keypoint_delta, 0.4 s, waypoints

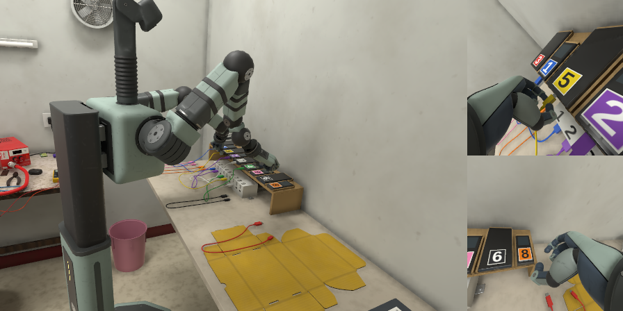R 165 445 1121, 11 87 48, 97 1 -23, 14, tips 14 21 91, 14 59 92, 6 36 62, -8 33 55. L -34 540 1534, 8 99 10, 37 7 -93, 2, tips 15 -28 91, 15 -47 92, 5 -38 53, -9 -36 47. Base. Camera 647, 3 33 94, 100 -8 0

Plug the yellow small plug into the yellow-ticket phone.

R501500500504501499495501501t500500500i500500500m500500499r500500500 L505501498495500510498500502t504480488i504517487r500500500 B500500500
